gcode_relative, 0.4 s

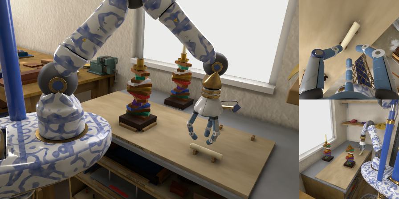R 486 -199 100, 0 1 -100, -90 -44 0, 40, tips 0 -28 147, 24 14 147, -24 14 147. Base. Camera -49 -721 499, 48 80 -36, 87 -49 5

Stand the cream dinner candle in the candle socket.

G91 G1 X3.4 Y-7.2 Z-7.8 A0.0 B0.0 C-1.9 S39.8
